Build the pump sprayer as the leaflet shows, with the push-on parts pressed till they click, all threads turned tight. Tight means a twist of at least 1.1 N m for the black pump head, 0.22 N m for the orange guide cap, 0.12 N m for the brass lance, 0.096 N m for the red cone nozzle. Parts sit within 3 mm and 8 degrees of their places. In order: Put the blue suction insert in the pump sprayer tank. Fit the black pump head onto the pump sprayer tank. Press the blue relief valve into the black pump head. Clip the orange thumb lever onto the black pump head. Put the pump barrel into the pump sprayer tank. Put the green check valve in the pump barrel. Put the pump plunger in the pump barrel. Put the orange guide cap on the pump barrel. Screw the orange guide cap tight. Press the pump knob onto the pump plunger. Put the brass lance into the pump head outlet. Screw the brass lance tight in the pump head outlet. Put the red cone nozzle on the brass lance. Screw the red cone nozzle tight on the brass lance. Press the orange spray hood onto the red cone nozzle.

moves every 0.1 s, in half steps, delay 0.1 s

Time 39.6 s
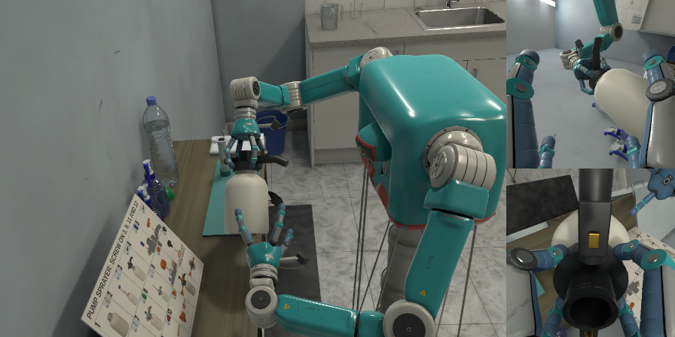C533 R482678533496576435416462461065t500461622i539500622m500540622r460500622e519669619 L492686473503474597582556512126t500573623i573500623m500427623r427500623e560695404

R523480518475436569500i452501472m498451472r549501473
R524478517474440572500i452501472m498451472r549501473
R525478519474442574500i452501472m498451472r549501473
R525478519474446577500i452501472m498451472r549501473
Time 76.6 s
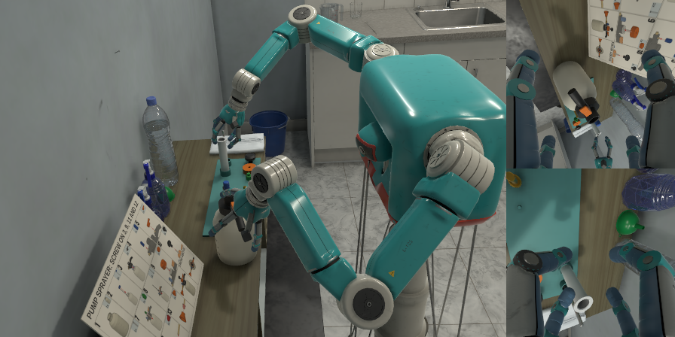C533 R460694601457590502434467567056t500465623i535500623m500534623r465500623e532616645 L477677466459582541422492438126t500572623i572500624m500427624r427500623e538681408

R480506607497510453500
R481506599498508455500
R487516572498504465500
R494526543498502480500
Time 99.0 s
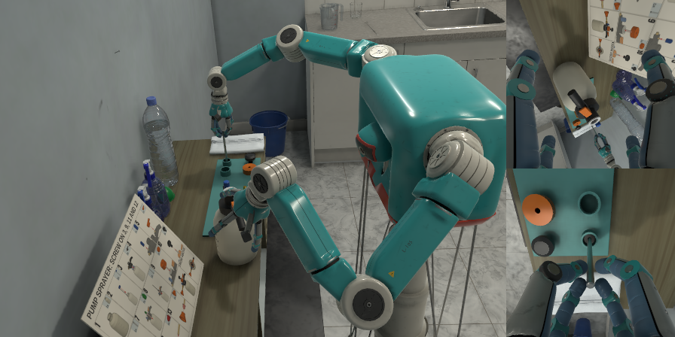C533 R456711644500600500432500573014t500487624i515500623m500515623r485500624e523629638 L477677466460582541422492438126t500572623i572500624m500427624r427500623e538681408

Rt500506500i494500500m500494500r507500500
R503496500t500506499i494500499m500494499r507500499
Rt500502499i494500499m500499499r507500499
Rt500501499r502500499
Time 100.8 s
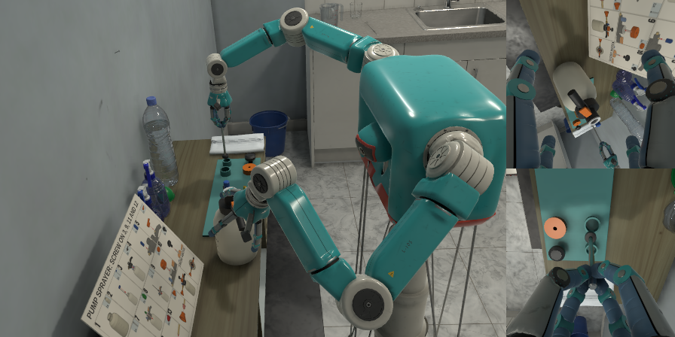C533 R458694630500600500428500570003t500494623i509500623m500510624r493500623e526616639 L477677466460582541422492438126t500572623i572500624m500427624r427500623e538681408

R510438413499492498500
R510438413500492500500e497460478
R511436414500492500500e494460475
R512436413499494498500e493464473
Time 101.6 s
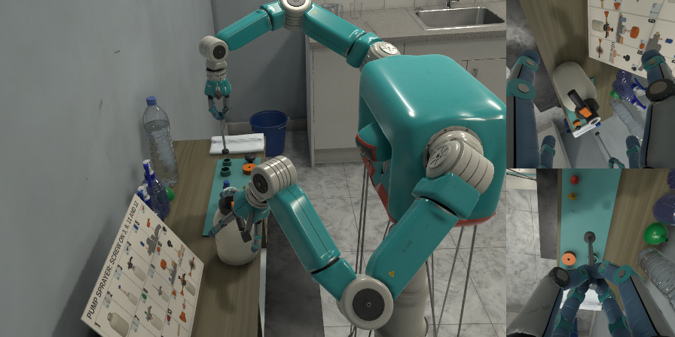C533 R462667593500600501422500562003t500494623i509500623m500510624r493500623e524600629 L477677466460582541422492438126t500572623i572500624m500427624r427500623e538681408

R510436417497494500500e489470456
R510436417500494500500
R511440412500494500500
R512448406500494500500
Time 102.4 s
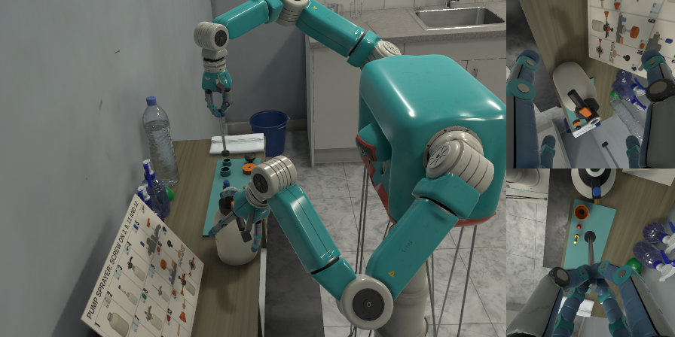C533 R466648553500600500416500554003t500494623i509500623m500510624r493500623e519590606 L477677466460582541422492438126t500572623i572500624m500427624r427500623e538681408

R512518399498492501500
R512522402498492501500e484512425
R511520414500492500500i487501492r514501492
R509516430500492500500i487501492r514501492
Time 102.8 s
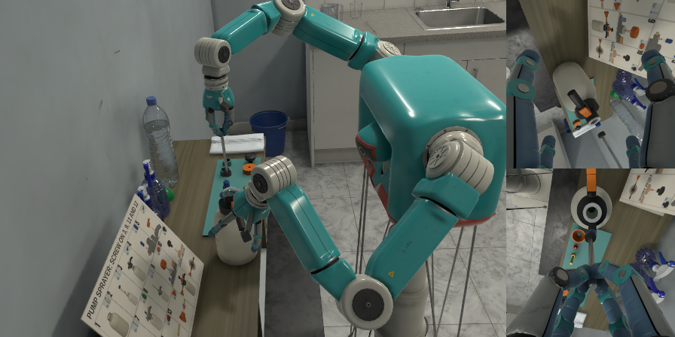C533 R468652531500600500412500548003t500494623i509500623m500510624r493500623e515592590 L477677466460582541422492438126t500572623i572500624m500427624r427500623e538681408

R507508461i487501492r514501492
Ri487501492r514501492
Ri487501492r514501492
Ri487501492r514502492
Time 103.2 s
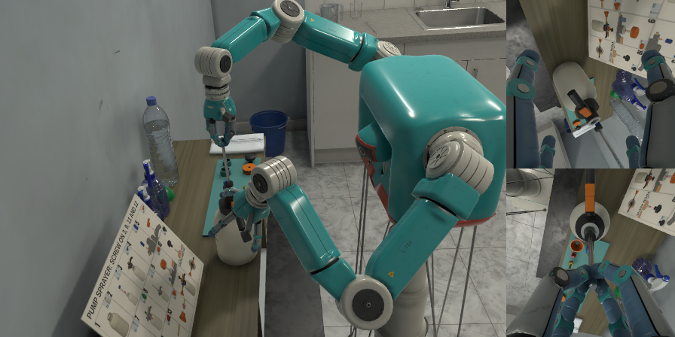C533 R469654524501600500411501546003t500494623i509500623m500510624r493500623e513594582 L477677466460582541422492438126t500572623i572500624m500427624r427500623e538681408

Ri487502493r514502492
Ri487502493m501484491r514502492
R505500497502500503500i487502493m501484491r514502492
R513506491503500508500i486502492m501484491r514502492
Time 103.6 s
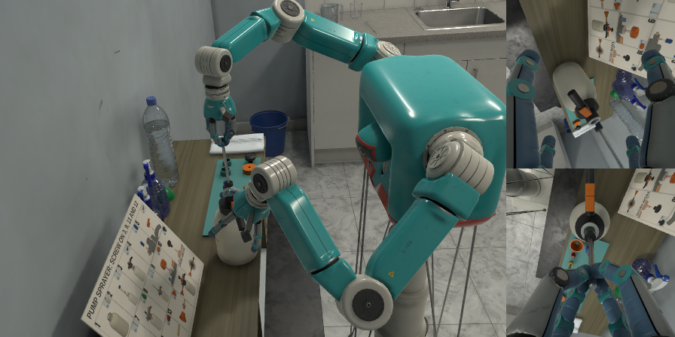C533 R469654524500600500411500546003t500494623i509500623m500510624r493500623e513594582 L477677466460582541422492438126t500572623i572500624m500427624r427500623e538681408

R515510490503500508500i486502492m501484491r514502492
R508508494502500503500i486502492m501484491r514502492
R502508499i487502492m501484491r514502492
R501508502i487502492m501484491r514502492
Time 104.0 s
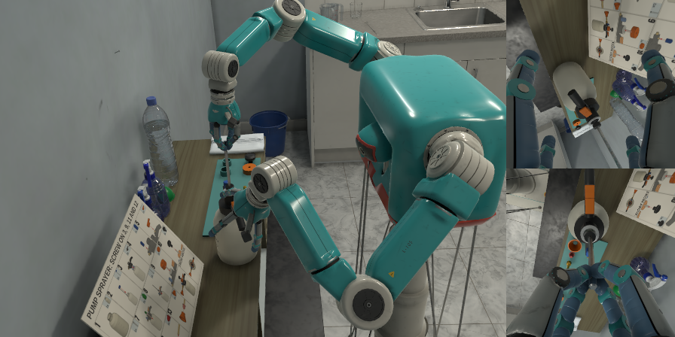C533 R471656523496600502411496546003t500494623i509500623m500510624r493500623e514593581 L477677466460582541422492438126t500572623i572500624m500427624r427500623e538681408

R503508500i487502492m501484491r514502492
R503510500i487502493m501484491r514502493
R503510500i487502493m501484491r514502493
Ri487502493m501484491r514502492
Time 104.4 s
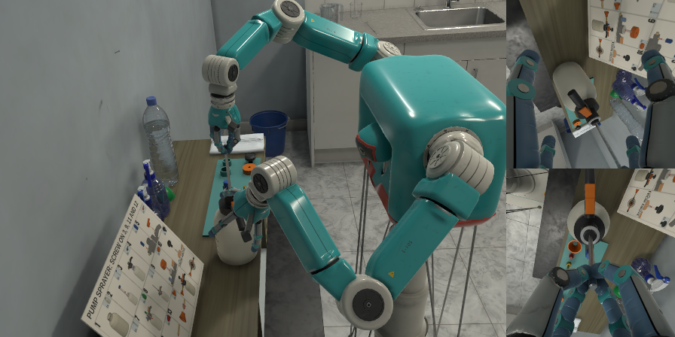C533 R471659523497600502411496546003t500494623i509500623m500510624r493500624e513594581 L477677466460582541422492438126t500572623i572500624m500427624r427500623e538681408

Ri486502492m501484491r514502492
Rt500509495i486502492m501484491r514502492
Ri486502492m501484491r514502492
Ri486502492m501484491r514502492
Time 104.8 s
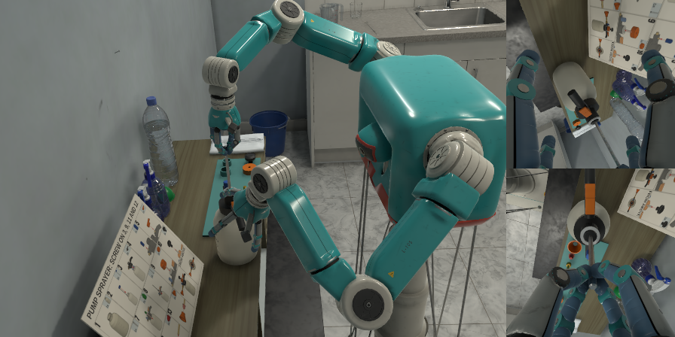C533 R471660523497600502411496546003t500494623i509500623m500510624r493500624e513595581 L477677466460582541422492438126t500572623i572500624m500427624r427500623e538681408

Ri486502492m501484491r514502492
Ri486502492m501484491r514502492
Ri486502492m501484491r514502492
R503512500i486502492m501484491r514502492
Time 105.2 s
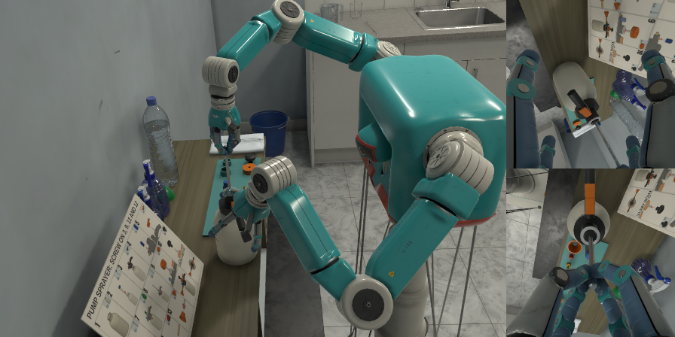C533 R471660523497600502411496546003t500494623i509500623m500510624r493500624e513595581 L477677466460582541422492438126t500572623i572500624m500427624r427500623e538681408

R503534500i486502492m501484491r514502492
R502552499i486502492m501484491r514502492e490518497
R502560499i486502492m501484491r514502492e489522495
R503560500i486502492m501484491r514502492e488526496
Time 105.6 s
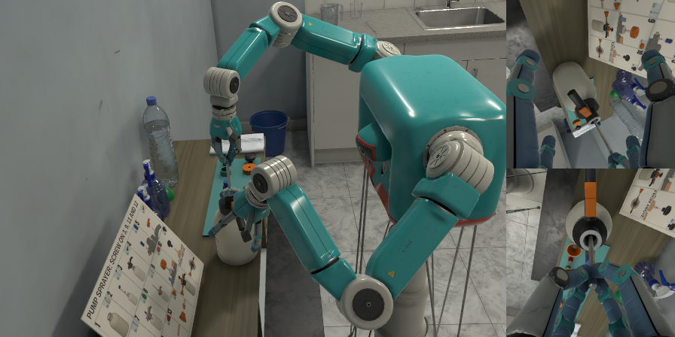C533 R471666523497600502411496546003t500494623i509500623m500510624r493500624e512597581 L477677466460582541422492438126t500572623i572500624m500427624r427500623e538681408

R503562500i486502492m501484491r514502492e488528496
R503556500i486502492m501484491r514502492
R503550500i486502492m501484491r514502492
R503540500i486502492m501484491r514502491
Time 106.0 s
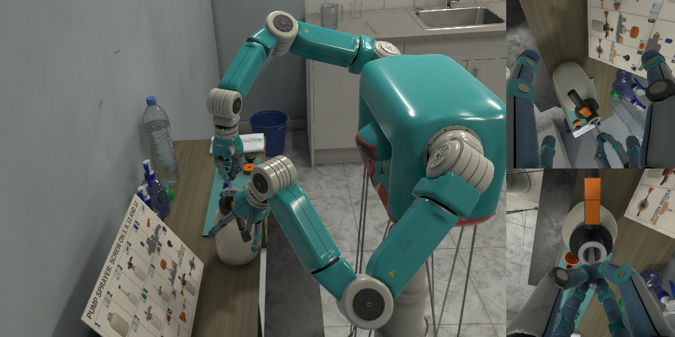C533 R471681523497600502411496546003t500494623i509500623m500510624r493500624e509603580 L477677466460582541422492438126t500572623i572500624m500427624r427500623e538681408

R502528499i486502492m501484491r514502491
R503516500i486502492m501484491r514502492
Ri486502492m501484491r514502492
Ri486502492m501484491r514502492
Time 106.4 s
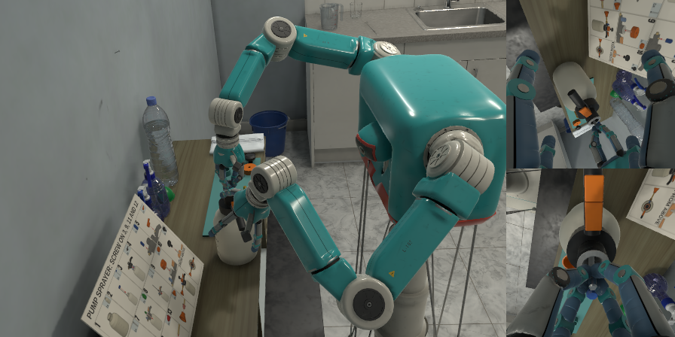C533 R471686523496600502411496546003t500494623i509500623m500510624r493500624e508606580 L478677466460582541422492438126t500572623i572500624m500427624r427500623e538681408

Ri486502492m501484491r513502492
Rt500508496i488502493m501485492r512502493
R501502502t500504498i494501497m501493497r506501497
R501500502t500499500i501500500m500501500r499500500
Rt500498500i502500500m500502500r498500500
Rt500497500i503500500m500503500r497500500
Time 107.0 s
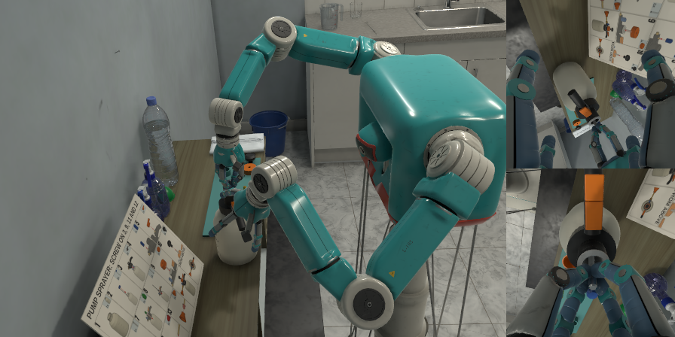C533 R471686523496600502411496546005t500493624i510500623m500511624r492500624e508606580 L478677466460582541422492438126t500572623i572500624m500427624r427500623e538681408

R503480500500498500500t500496500i504500500m500503500r496500500
R504450499t500495500
R505428504t500491500i509500500m500508500r491500500e515462507
R506422513500498500500t500484499i516500500m500515499r484500499e518458515
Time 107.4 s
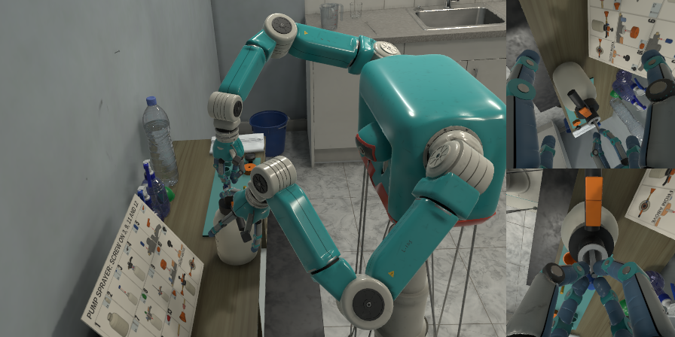C533 R471682523496600502411496545012t500489624i513500623m500514624r489500624e509604581 L477677466460582541422492438126t500572623i572500624m500427624r427500623e538681408

R507446531502478499500t500478499i523500500m500522499r477500499e511472534
R508486553502450499500t500477500i523500500m500523500r476500500e502494555
R508520570503434498500i515500500m500516500e499510569
R507536580503430498500t500492500i508500500e500520576
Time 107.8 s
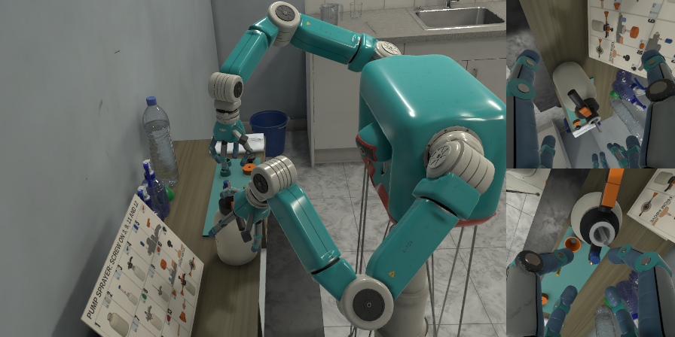C533 R472672529496600502404496529052t500467623i533500623m500532623r469500623e511599588 L477677466460582541422492438126t500572623i572500624m500427624r427500623e538681408

R508542585502432499500e502522577
R509544586502430499500
R509544586502432499500
R508546587502434499500
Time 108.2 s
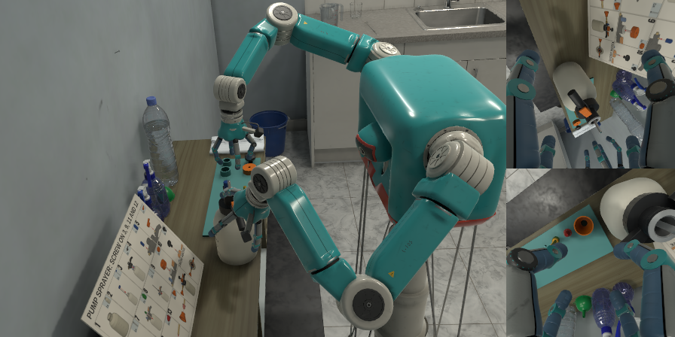C533 R473682549497600501404498471068t500459623i540500623m500541623r460500623e512603605 L477677466460582541422492438126t500572623i572500624m500427624r427500623e538681408

R509546589502436499500
R510546591502440499500e522526566
R508548592503440500500e525526563
R508548592503440500500e527526559
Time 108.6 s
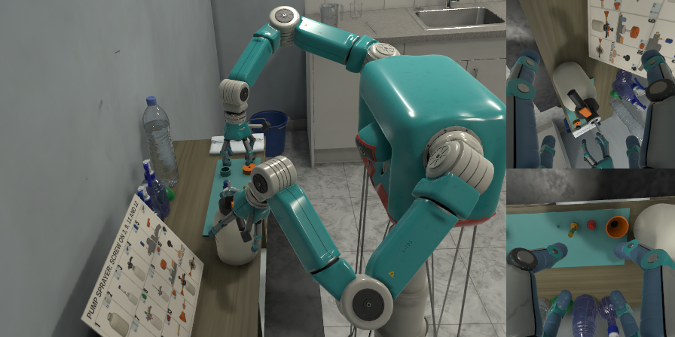C533 R474692567498600501424499435068t500459623i540500623m500541623r460500623e515610620 L477677466460582541422492438126t500572623i572500624m500427624r427500623e538681408

R508548592502440499500e529524555
R508548592502442499500
R507546593500440500500
R508546592500438500500
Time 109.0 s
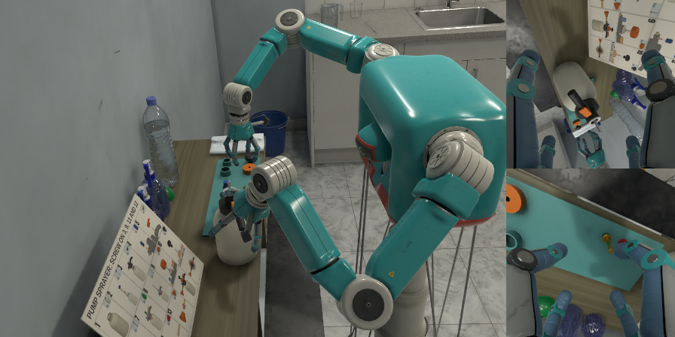C533 R476704589499600501465500407068t500459623i540500623m500541623r460500623e521616633 L477677466460582541422492438126t500572623i572500624m500427624r427500623e538681408

R508544587503436500500
R506542586503434500500
R505542584501430502500e525522529
R506544586501428502500e522520524
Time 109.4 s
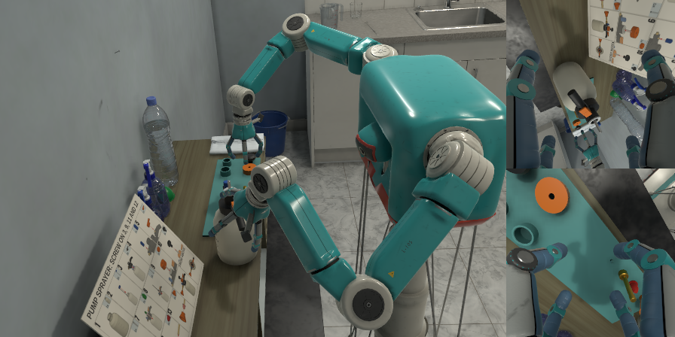C533 R477714608500600500512500401068t500459623i540500623m500541623r460500623e528622642 L477677466460582541422492438126t500572623i572500624m500427624r427500623e538681408

R508544585501430502500
R507542583502432499500
R504542565502444499500
R503542542501464502500
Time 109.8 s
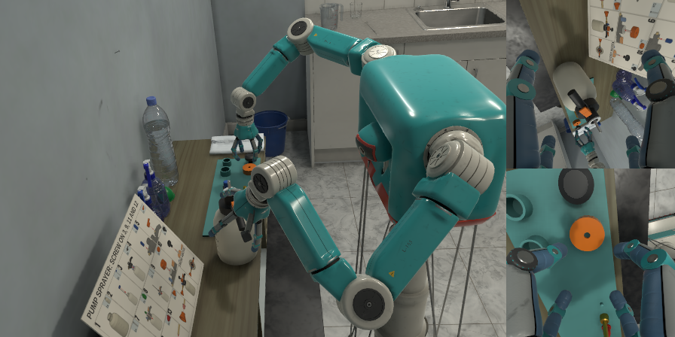C533 R478724626501600500559500419068t500459623i540500623m500541623r460500623e533627647 L477677466460582541422492438126t500572623i572500624m500427624r427500623e538681408

R504530519501482502500
hold
hold
R500518500
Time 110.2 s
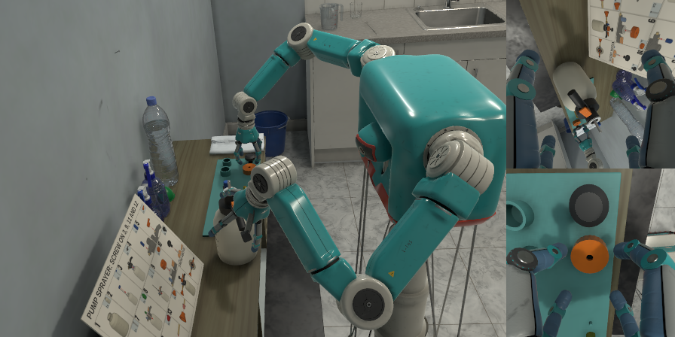C533 R478730630500600500568500427068t500459623i540500623m500541623r460500623e533631648 L477677466460582541422492438126t500572623i572500624m500427624r427500623e538681408

R500540503
R500546503
R501540502500498500500t500504500i496500500m500496500r504500500
R503524500t500512500i488500500m500488500r512500500
